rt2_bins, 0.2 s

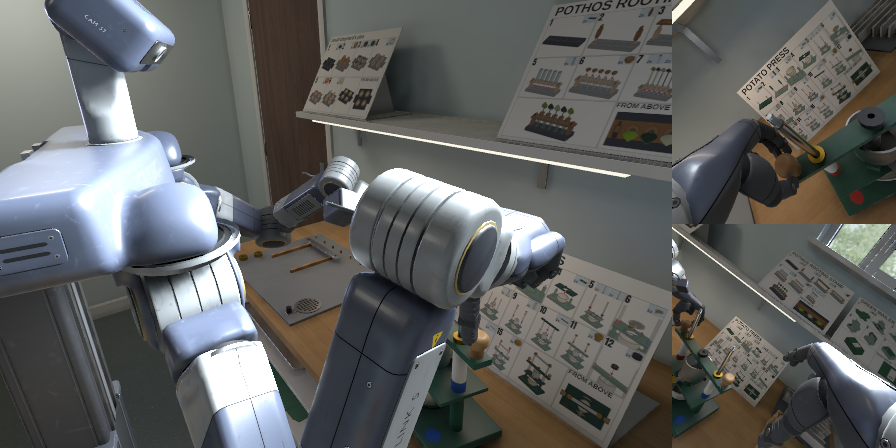R 380 -350 440, 36 24 -90, 84 34 43, 96, tips 15 -12 123, 24 105 124, 7 106 126, -10 40 66, -21 39 60. L 508 59 250, -1 -3 -100, -100 8 1, 30, tips 15 -24 124, 24 -70 125, 6 -69 125, -10 -43 56, -22 -42 51. Base. Camera 83 -641 675, 36 86 -37, 91 -40 -6

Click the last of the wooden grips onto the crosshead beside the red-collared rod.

0 128 128 128 128 128 128 0 128 128 128 128 128 128 128 128 128 128 128 128 128 128 128 128 128 128 128 128 128 168 128 129 128 128 128 128 128 128 128 128 128 128 128 128 128 128 128 128
